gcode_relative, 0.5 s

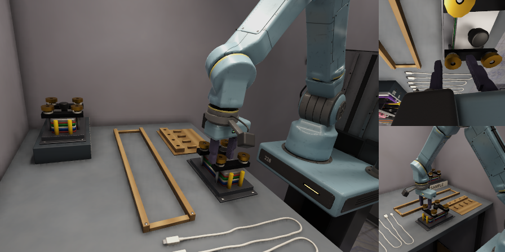R 514 93 88, 0 -1 -100, -98 -19 0, 43. Camera 769 461 318, -42 -84 -34, -91 41 11

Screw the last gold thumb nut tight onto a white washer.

G91 G1 X-14.6 Y15.1 Z0.0 A0.3 B0.2 C62.0 S43.1
